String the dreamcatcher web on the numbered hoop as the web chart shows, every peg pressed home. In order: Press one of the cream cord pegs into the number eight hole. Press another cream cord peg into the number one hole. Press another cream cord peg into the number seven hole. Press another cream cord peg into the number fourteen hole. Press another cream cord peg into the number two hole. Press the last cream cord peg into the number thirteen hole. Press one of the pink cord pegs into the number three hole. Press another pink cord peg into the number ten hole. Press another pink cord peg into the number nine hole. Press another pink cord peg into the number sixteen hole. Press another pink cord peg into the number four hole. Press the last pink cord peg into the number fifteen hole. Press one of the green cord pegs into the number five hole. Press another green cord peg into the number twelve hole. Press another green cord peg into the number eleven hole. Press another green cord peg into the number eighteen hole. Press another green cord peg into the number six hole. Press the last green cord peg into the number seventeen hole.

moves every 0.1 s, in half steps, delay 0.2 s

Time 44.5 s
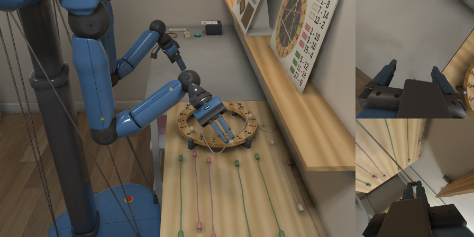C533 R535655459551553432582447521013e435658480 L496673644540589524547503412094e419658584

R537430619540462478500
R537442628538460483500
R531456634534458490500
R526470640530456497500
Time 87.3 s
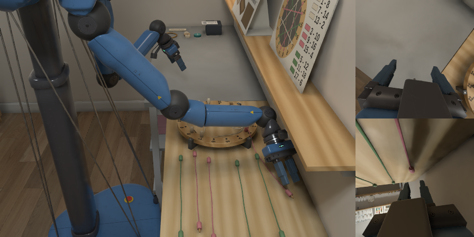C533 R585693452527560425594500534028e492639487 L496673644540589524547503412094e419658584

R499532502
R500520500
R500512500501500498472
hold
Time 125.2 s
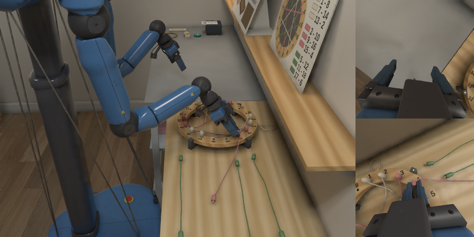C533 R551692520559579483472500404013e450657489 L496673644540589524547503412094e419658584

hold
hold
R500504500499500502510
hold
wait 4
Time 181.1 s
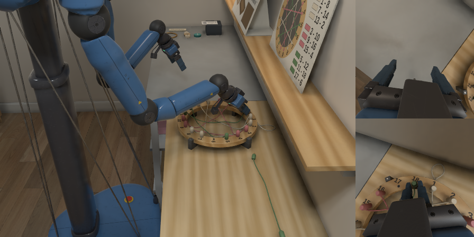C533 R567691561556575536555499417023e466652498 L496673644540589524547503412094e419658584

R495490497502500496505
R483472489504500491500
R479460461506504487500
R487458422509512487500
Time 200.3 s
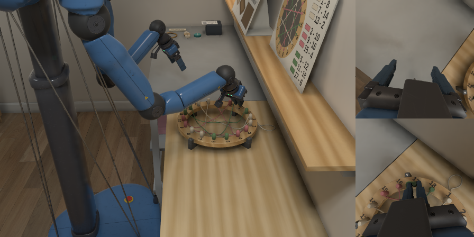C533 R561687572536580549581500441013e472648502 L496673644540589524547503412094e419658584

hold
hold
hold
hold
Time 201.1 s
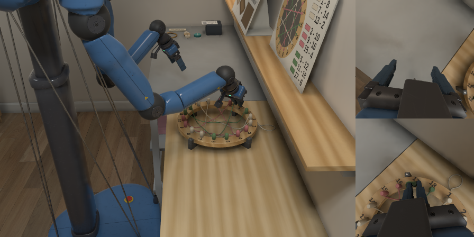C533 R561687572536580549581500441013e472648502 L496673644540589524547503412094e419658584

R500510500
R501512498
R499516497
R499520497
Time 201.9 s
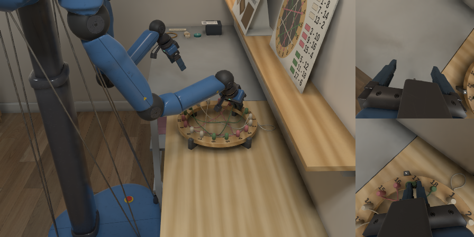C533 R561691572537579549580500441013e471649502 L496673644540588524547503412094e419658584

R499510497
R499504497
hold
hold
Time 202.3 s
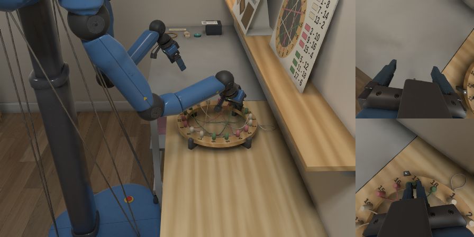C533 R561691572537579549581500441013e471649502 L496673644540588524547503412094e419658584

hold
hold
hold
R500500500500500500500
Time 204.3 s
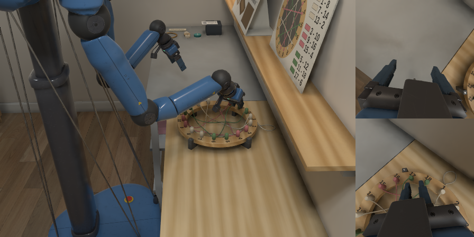C533 R559684563541576551580497441023e466652497 L496673645540589524547503412094e419658584

R524478380496502503500
R523492386496502507500
R514510422496500509500
R504528466496496512500
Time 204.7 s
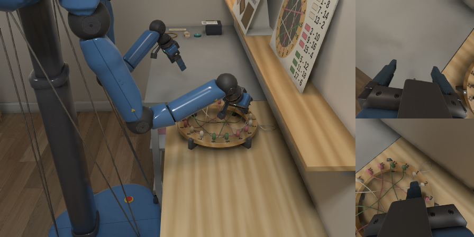C533 R563678537542576550580496440000e463654489 L496673644540589524547503412094e419658584

R499532493497498510500
R500528500
R500522500
R500516500
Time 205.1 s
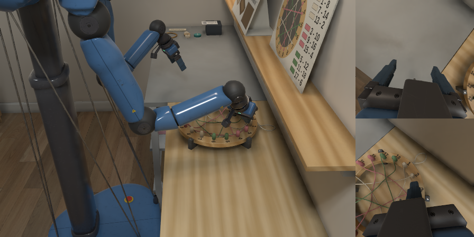C533 R564683530536580549581500441000e466653487 L496673644540589524547503412094e419658584

R500514500
R498512499
R498514499
hold
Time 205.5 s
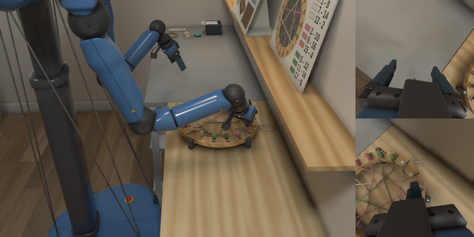C533 R564686530536579549580500441000e465653487 L496673644540588524547503412094e419658584

R500504500
R501494498
R500482500
R500474500
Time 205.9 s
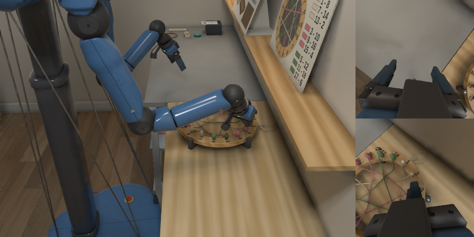C533 R563686530536580549580500441000e465654486 L496673644540589524547503412094e419658584

R498480499
hold
R500498500
hold
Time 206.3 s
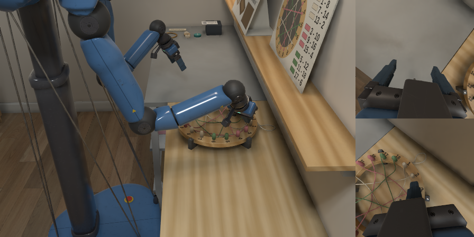C533 R563682530536580548580500441000e466653487 L496673644540589524547503412094e419658584

hold
hold
R494482490501500494540
R485464481503502490500
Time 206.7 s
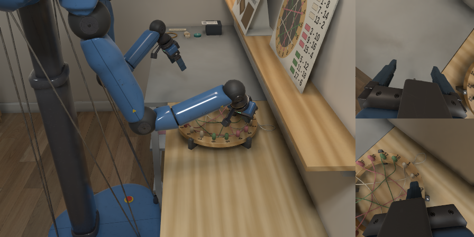C533 R564682530536580548580500441000e466653487 L496673644540589524547503412094e419658584

R462444477
R440428477501502503500
R428428484498500508500
R426436492498496508500
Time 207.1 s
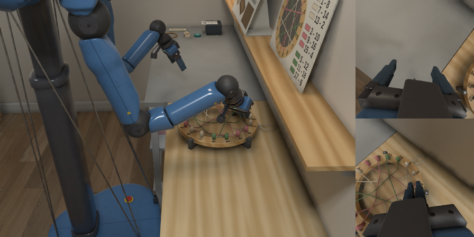C533 R558672526540578549580497440016e461655485 L496673644540589524547503412094e419658584

R443454498
R464472500499498502500
R484486501
hold
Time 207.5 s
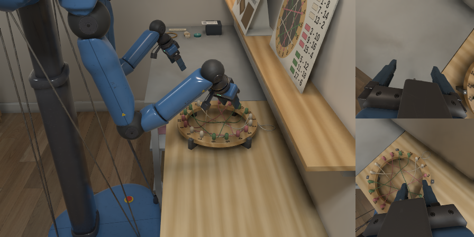C533 R545661524537579549580500440040e456656484 L496673644540589524547503412094e419658584

R499500502
hold
hold
hold
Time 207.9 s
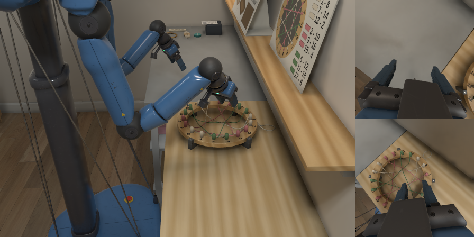C533 R543659525536580548580500441040e456656484 L496673644540589524547503412094e419658584

hold
hold
hold
hold
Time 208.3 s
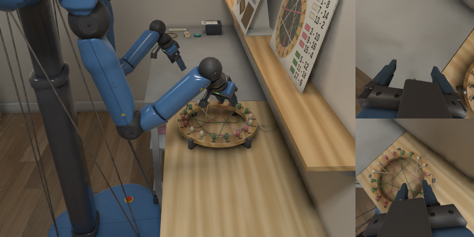C533 R543659525536580549581500441040e456656484 L496673644540589524547503412094e419658584

hold
hold
hold
hold
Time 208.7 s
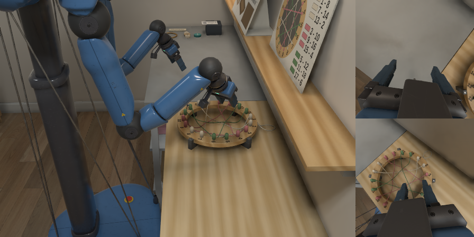C533 R543659525536580549581500441040e456656484 L496673644540589524547503412094e419658584

done
